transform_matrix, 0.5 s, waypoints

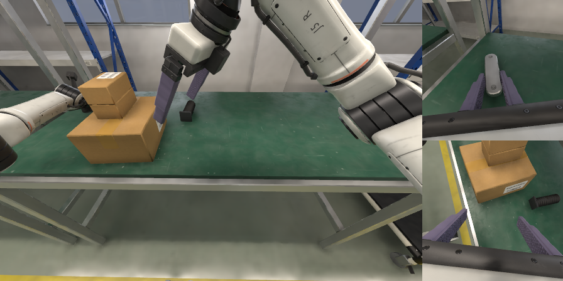R 466 86 199, 22 47 -86, 91 -42 0, 118. L 789 592 21, 73 43 -52, 51 -86 0, 35. Camera 154 1 359, 75 1 -67, 1 -100 0
right matrix: 0.359 0.908 0.216 0.466 0.779 -0.419 0.466 0.086 0.514 0.001 -0.858 0.199; gripper: 0.118
left matrix: 0.452 0.508 0.733 0.789 0.265 -0.861 0.433 0.592 0.852 -0.002 -0.524 0.021; gripper: 0.035

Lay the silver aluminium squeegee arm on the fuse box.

left matrix: 0.482 0.394 0.783 0.747 0.207 -0.919 0.335 0.554 0.851 0.000 -0.524 0.185; gripper: 0.000
